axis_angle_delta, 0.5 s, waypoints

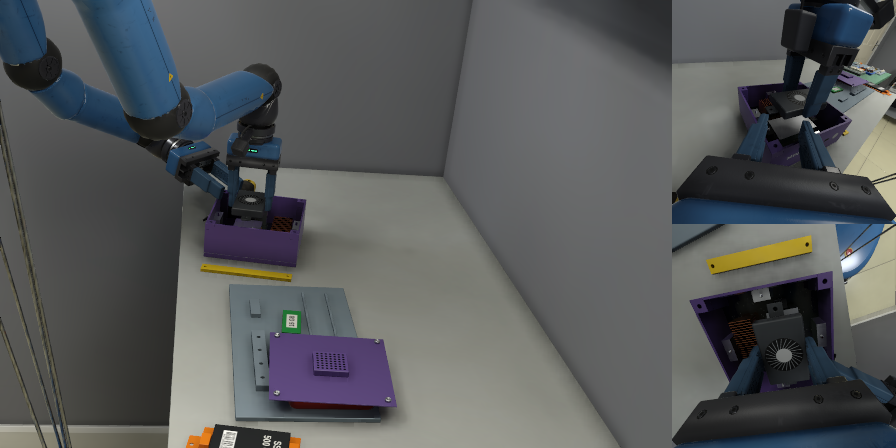R 526 17 89, 0 0 -100, -75 66 0, 57. L 527 101 85, 26 -93 -26, -96 -27 -1, 44. Base. Camera -377 -1256 735, 61 69 -40, 78 -62 11

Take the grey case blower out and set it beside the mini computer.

right position: 5.1 -9.7 1.3; rotation: 0.85 0.53 -0.06 0.4; gripper: 4.7
left position: -0.1 0.0 -0.5; rotation: 0.89 0.46 0.02 1.0; gripper: 4.4
